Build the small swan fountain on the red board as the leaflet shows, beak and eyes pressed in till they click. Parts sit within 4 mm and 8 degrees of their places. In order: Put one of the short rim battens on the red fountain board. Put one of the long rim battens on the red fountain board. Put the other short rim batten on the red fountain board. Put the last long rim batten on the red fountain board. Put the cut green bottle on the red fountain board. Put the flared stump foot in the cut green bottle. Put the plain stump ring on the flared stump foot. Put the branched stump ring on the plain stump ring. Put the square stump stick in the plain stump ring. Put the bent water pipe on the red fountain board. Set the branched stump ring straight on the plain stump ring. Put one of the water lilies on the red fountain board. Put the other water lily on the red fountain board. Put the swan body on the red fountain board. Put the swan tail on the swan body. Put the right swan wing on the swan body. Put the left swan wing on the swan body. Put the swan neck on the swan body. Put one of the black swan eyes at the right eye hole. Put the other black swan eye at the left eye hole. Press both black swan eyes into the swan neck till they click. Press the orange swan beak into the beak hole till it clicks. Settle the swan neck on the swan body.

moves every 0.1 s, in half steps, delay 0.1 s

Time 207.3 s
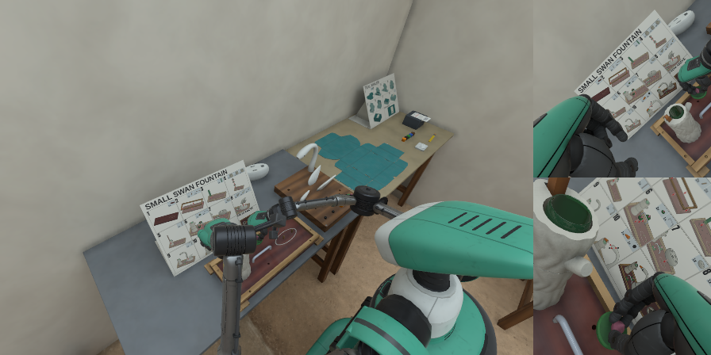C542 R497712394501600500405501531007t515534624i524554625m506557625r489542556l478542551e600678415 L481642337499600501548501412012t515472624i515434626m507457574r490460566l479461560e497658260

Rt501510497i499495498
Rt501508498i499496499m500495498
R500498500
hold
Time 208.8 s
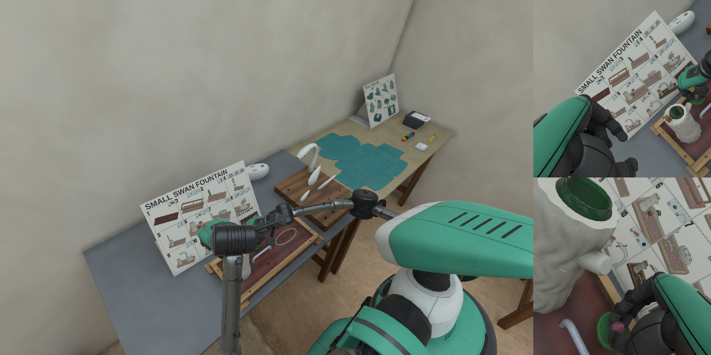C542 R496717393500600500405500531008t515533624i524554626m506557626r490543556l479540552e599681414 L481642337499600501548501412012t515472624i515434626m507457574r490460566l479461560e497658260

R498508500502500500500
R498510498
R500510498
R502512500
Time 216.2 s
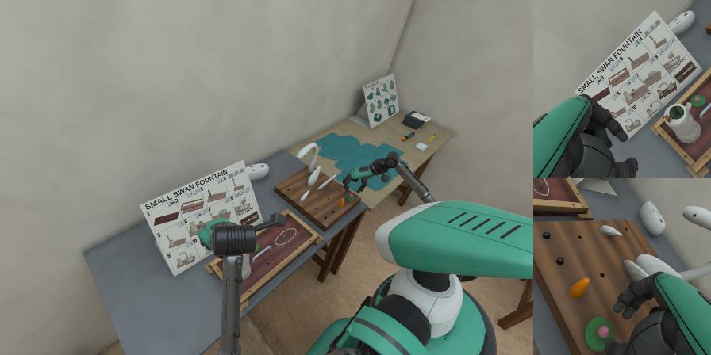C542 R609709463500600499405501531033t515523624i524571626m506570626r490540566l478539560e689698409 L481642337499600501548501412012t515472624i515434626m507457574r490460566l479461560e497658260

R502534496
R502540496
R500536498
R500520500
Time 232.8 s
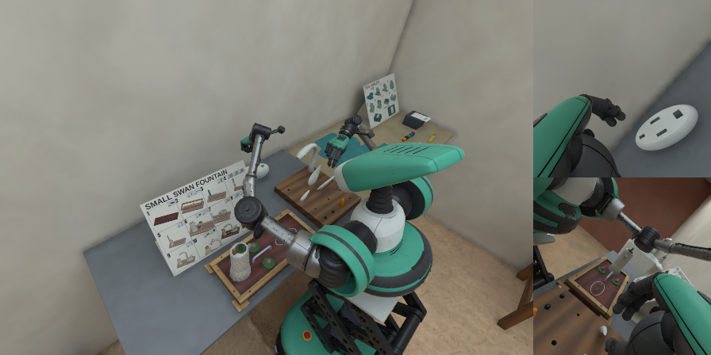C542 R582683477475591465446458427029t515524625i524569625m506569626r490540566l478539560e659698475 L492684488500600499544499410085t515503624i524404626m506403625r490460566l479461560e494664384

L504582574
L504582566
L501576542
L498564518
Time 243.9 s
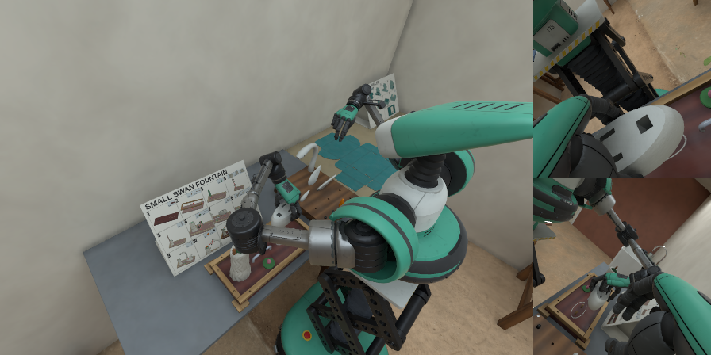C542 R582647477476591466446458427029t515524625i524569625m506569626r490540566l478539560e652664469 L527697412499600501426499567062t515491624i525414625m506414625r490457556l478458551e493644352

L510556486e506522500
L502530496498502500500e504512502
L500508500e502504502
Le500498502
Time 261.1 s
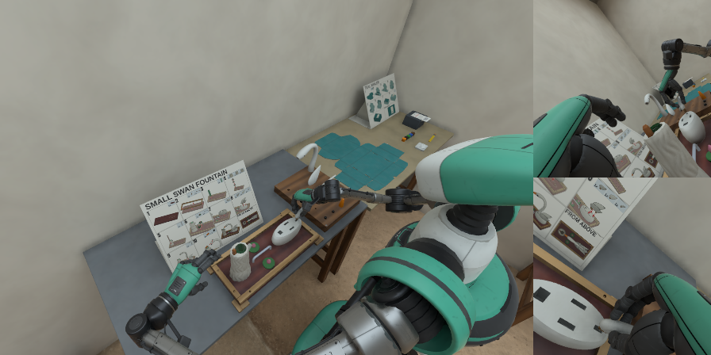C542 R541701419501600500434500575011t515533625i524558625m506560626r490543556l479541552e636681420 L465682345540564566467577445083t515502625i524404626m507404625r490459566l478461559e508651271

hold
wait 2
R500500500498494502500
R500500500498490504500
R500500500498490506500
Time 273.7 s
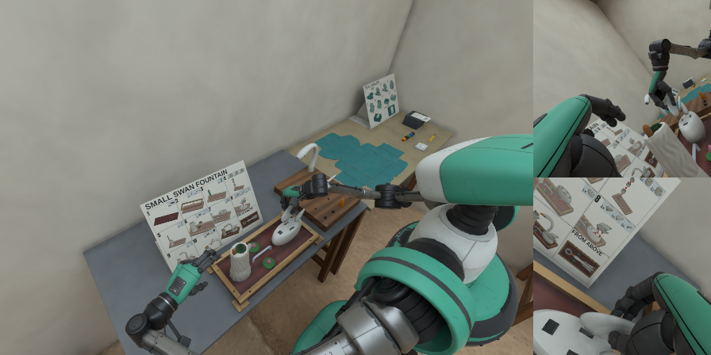C542 R530696417503600497433504574011t514533624i523559625m506559625r490543556l478540552e624676420 L465682345540564566467577445083t515502625i524404626m507404625r490459566l478461559e508651271

R500500500498500498500
R498500502496500496500
R498500502494500496500
R498500502494500496500
R500500502494500494500
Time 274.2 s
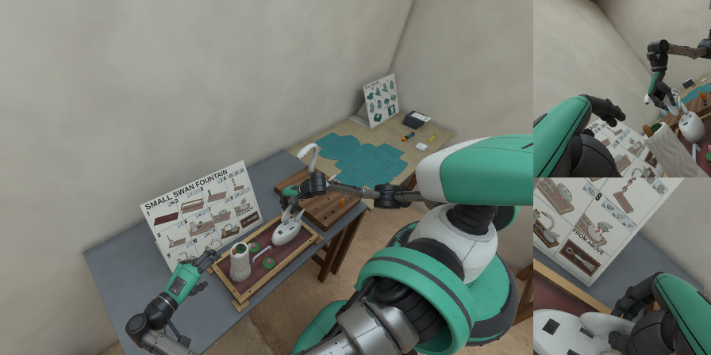C542 R530696417505600494433507574011t514533624i523559625m506559625r490543556l478540552e623676420 L465682345540564566467577445083t515502625i524404626m507404625r490459566l478461559e508651271

R500498502494500496500
R498500500494500496500
R498502500494500496500
R500504500
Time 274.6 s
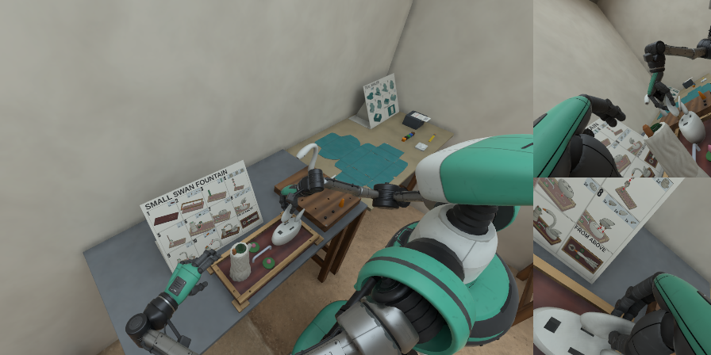C542 R530696417508599489434513574011t514533624i523559625m506559625r490543556l478540552e621675420 L465682345540564566467577445083t515502625i524404626m507404625r490459566l478461559e508651271

R502508502
R502512502
R500514500
R500514500
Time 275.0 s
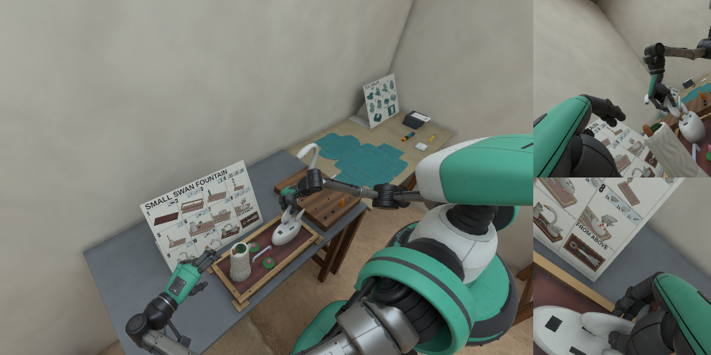C542 R530698418509599488434515574011t514533624i523559625m506559625r490543556l478540552e621675419 L465682345540564566467577445083t515502625i524404626m507404625r490459566l478461559e508651271

R500516500
R500516500
R500516500
hold
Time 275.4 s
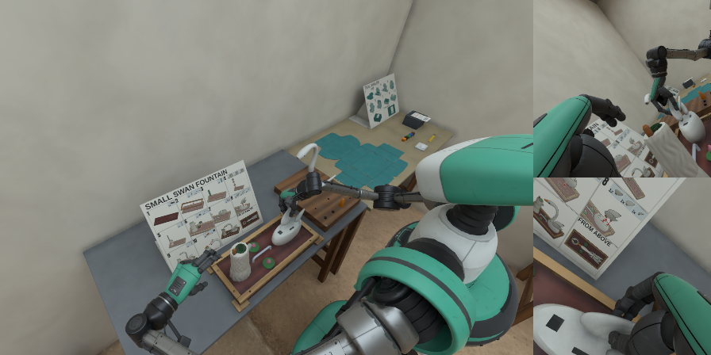C542 R530701418509599488434515574011t514533624i523559625m506559625r490543556l478540552e622677419 L465682345540564566467577445083t515502625i524404626m507404625r490459566l478461559e508651271

hold
hold
R500500500t500506498i500497499m500497498l500499501
Rt500501500i500499500m500499500l500500501
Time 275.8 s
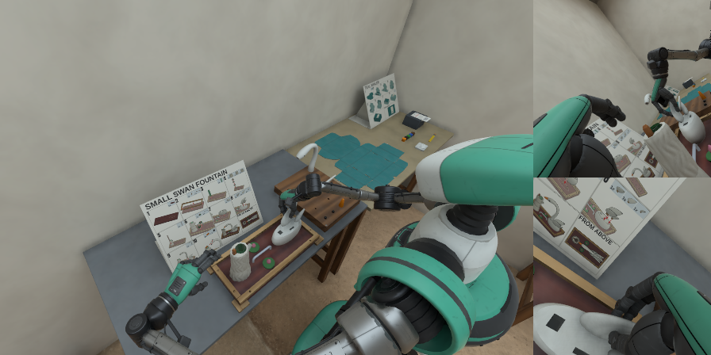C542 R530703418509599488434515574011t514533624i523559625m506559625r490543556l478540552e623677419 L465682345540564566467577445083t515502625i524404626m507404625r490459566l478461559e508651271

Rt500499500i500501500m500501500l500501500
Rt500499500i500502500m500502500l500501500
Rt500498500i500503500m500503500
Rt500497500i500503500m500503500
Rt500492500i500509500m500508500r500499504l501499502
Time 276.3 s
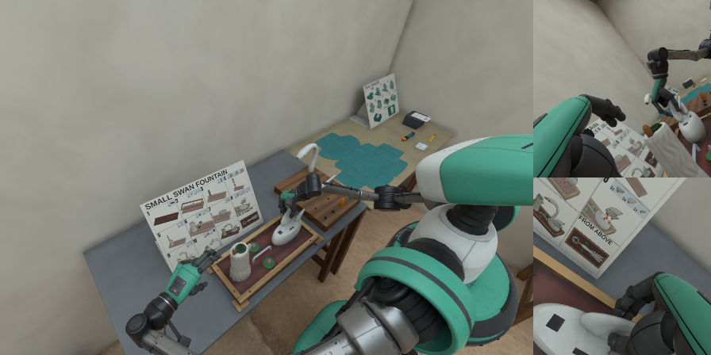C542 R530703418509599488434515574015t514531625i524561625m506561625r489543556l478541552e623677419 L465682345540564566467577445083t515502625i524404626m507404625r490459566l478461559e508651271

Rt501493500m500508500l501498503
Ri500507500r500498507l501499502
Rl501500502
Rr500500504l501500502
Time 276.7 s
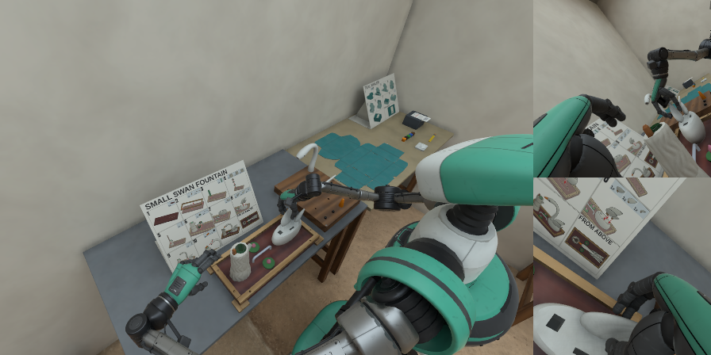C542 R530703418509599488434515574031t515524625i524569625m506569625r490541560l478539555e623677418 L465682345540564566467577445083t515502625i524404626m507404625r490459566l478461559e508651271

Rr500500502
Rr500500502l500500502
Rl500500502
Rr500500502
R500498500l501500502
R500484500
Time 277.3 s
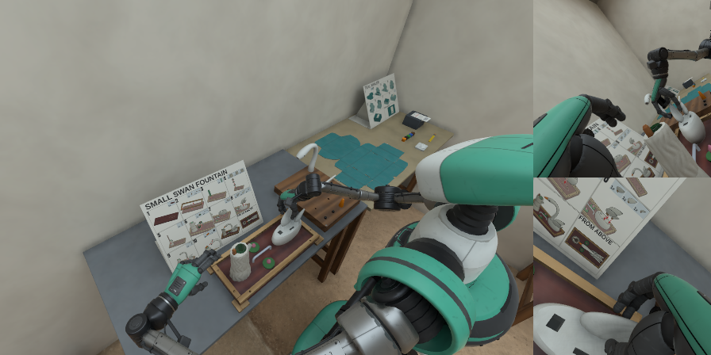C542 R530703418509599488434515574032t515523625i524570625m506570625r490541565l478539558e623677419 L465682345540564566467577445083t515502625i524404626m507404625r490459566l478461559e508651271

R498460502
R496442506e483470522
R496436506e483456534
R508442518502500502500e497466532
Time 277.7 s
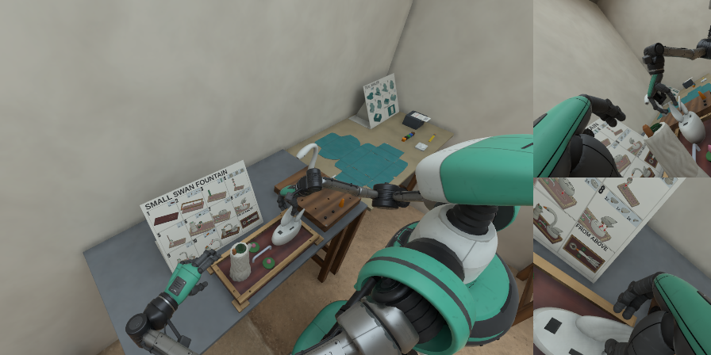C542 R529695418509599488434515574032t515523625i524570625m506570625r490541566l479539560e621674421 L465682345540564566467577445083t515502625i524404626m507404625r490459566l478461559e508651271

R527454537504500504500
R548476557508500508500
R564500568512500510500
R572514574512500510500
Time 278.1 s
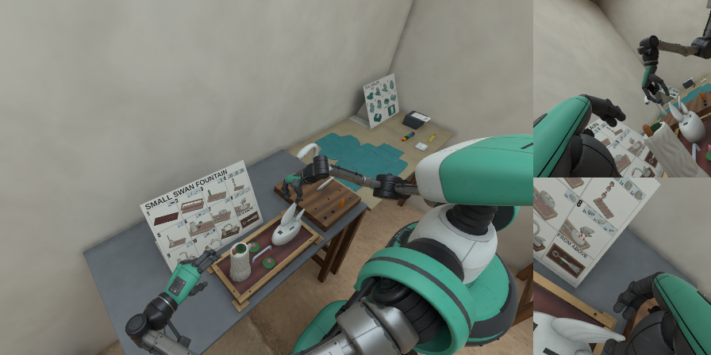C542 R534686426505600492434510574032t515523625i524570625m506570625r490541566l479539560e625670427 L465683345540564566467577445083t515502625i524404626m507404625r490459566l478461559e508651271

R572518576512500512500
R570520576512500512500
R572520576512500512500
R572520576512500512500
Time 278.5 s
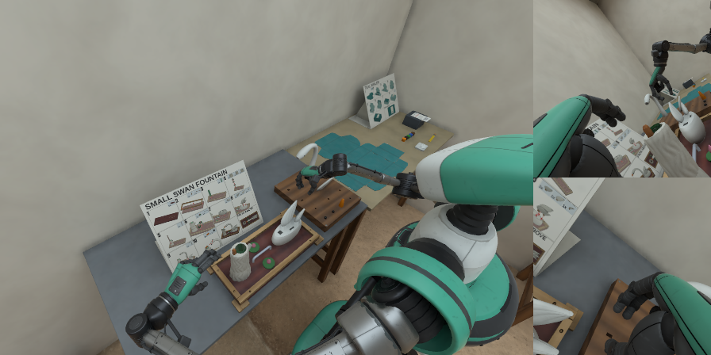C542 R549689443497600502433497574032t515523625i524570625m506570625r490541566l479539560e648671432 L465682345540564566467577445083t515502625i524404626m507404625r490459566l478461559e508651271

R572518574512500512500
R570518574512500512500
R570520576512502512500
R570522574512502512500
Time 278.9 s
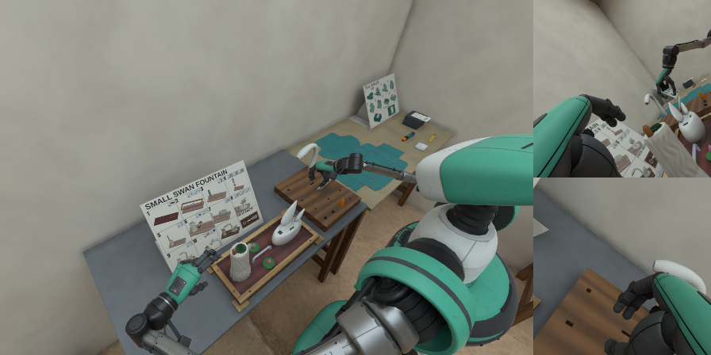C542 R565694460488599511434484573032t515523625i524570625m506570625r490541566l479539560e671666432 L465682345540564566467577445083t515502625i524404626m507404625r490459566l478461559e508651271

R568522572512500510500
R554532559510500508500
R529548533506500506500
R510544512
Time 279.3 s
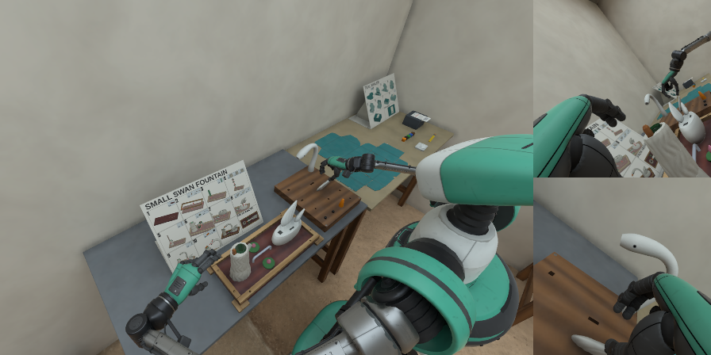C542 R579699475481596520436472572032t515523625i524570625m506570625r490541566l479539560e687657430 L465682345540564566467577445083t515502625i524404626m507404625r490459566l478461559e508651271

R502522502
hold
R500500498
hold
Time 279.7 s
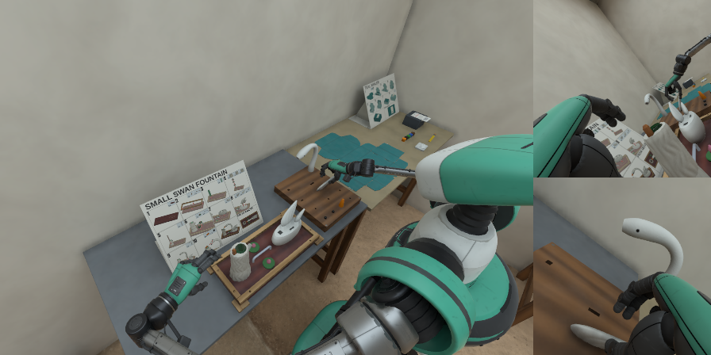C542 R580705477480596521436471571032t515523625i524570625m506570625r490541566l479539560e688659428 L465683345540564566467577445083t515502625i524404626m507404625r490459566l478461559e508651271

R502510500
R502526502498500500500
R500536502496500500500
R500538500
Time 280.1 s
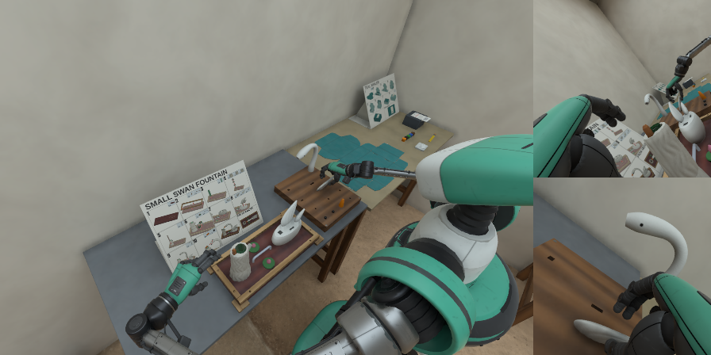C542 R580709477480596520436472572032t515523625i524570625m506570625r490541566l479539560e688660428 L465682345540564566467577445083t515502625i524404626m507404625r490459566l478461559e508651271

R500530500
hold
R502502500
hold
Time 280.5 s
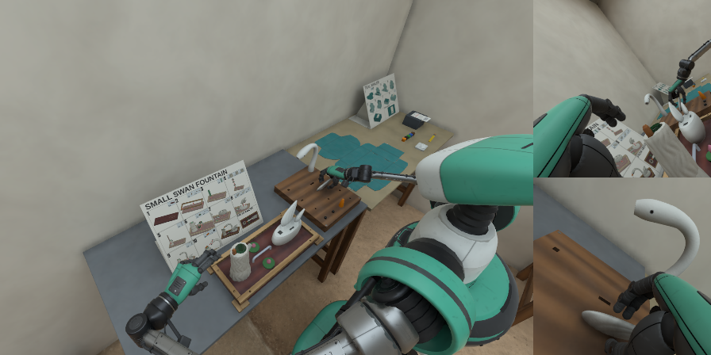C542 R580714477480596519436472572032t515523625i524570625m506570625r490541566l479539560e687663426 L465682345540564566467577445083t515502625i524404626m507404625r490459566l478461559e508651271

hold
Rt500506500i500496500m500495500
hold
Rt500506500i500496500m500495500
Rt500505500i500496500m500495500
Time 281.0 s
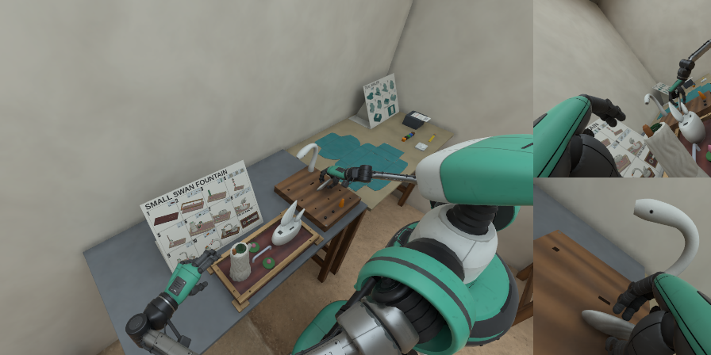C542 R580714477480596519436472572025t515527625i524568625m506567625r490541566l479539560e687663426 L465682345540564566467577445083t515502625i524404626m507404625r490459566l478461559e508651271

Rt500505500i500496500m500495500
Rt500505500i500495500m500495500
Rt500505500i500495500m500495500
Rt500501500i500495500m500499500
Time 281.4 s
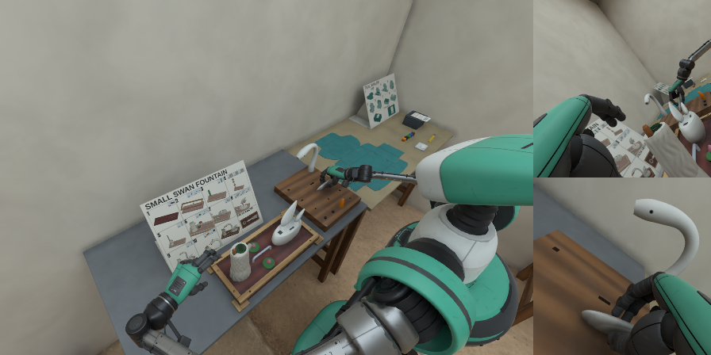C542 R580714477480596519436472572015t515532625i524563625m506561626r490541566l479539560e687663426 L465682345540564566467577445083t515502625i524404626m507404625r490459566l478461559e508651271

Ri500495500
Rt500505499i500499500m500497499
Rt501511497i499498499m500495498r500500498l500500499
Rt501516495i499496498m500493497r500500497l500500497
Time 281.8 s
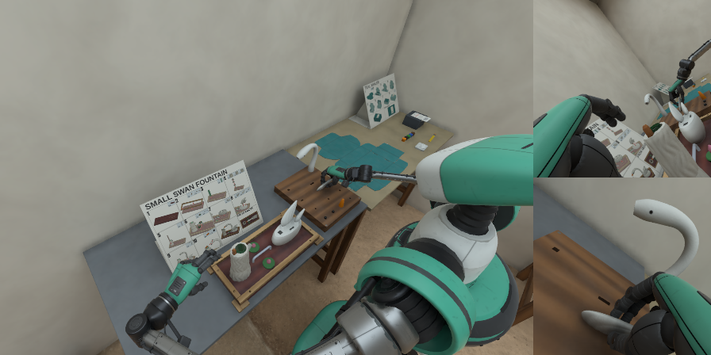C542 R580714477480596519436472572013t515532625i524560626m506561626r490541566l479539560e687662426 L465682345540564566467577445083t515502625i524404626m507404625r490459566l478461559e508651271

Ri499494498m500492497l501500497
R500496500i499493498r500500497
R500484498r500500497l501501497
R500464498
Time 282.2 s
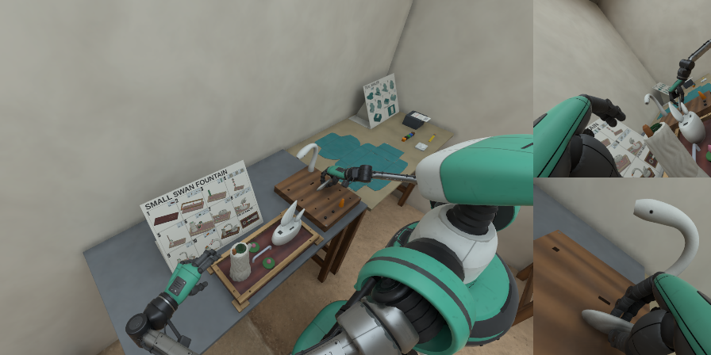C542 R581714477480596519436472572011t515535625i524560626m507560626r490541563l479539557e687662426 L465682345540564566467577445083t515502625i524404626m507404625r490459566l478461559e508651271

R498446492r500500497
R491436480r500501497l500500498
R479438461
R464444439r500501497l500500498
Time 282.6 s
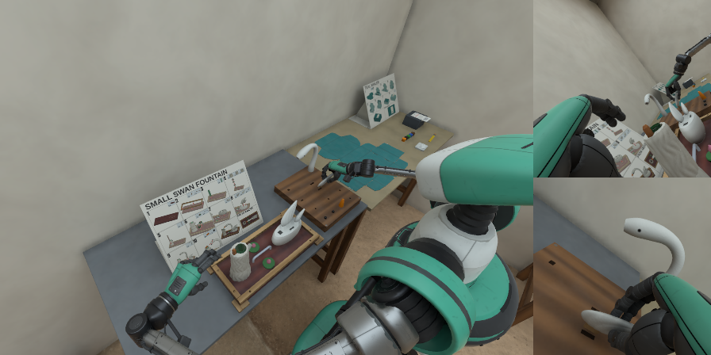C542 R580703475479596519436472572010t515534625i524560626m507560626r490541560l479540554e688659428 L465682345540564566467577445083t515502625i524404626m507404625r490459566l478461559e508651271

R454448425
R452452421e454532505
R452454419r500501498l500501499e444534505
R450458417
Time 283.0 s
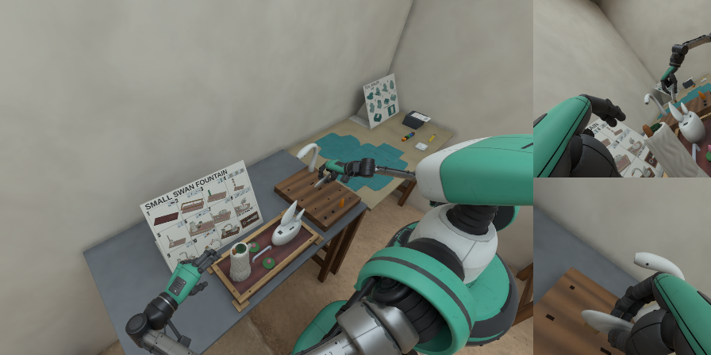C542 R570692460479596519436472572010t515534625i524560626m507560626r490542557l479540552e681664429 L465682345540564566467577445083t515502625i524404626m507404625r490459566l478461559e508651271

R450466415
R448476413500500498500
R446486411
R446496409498500498500
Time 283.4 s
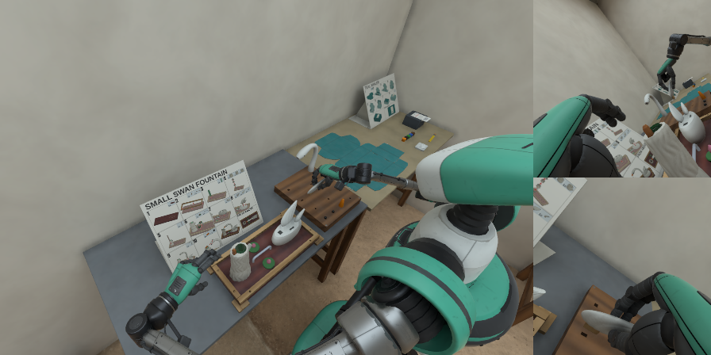C542 R559685441480596519436472572010t515534625i524560626m507560626r490542556l478541551e665673428 L465682345540564566467577445083t515502625i524404626m507404625r490459566l478461559e508651271

R446506409498500496500e411528478
R446514411e413522474
R448518413500500496500e419520468
R450522415498500496500
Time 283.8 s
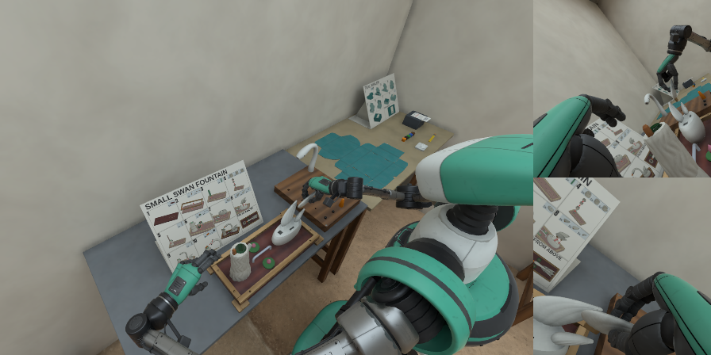C542 R547686422482597518436474572010t515534625i524560626m507560626r490542556l478541551e645680423 L465682345540564566467577445083t515502625i524404626m507404625r490459566l478461559e508651271

R460532435
R479546465
R494542488500498500500
R502522498
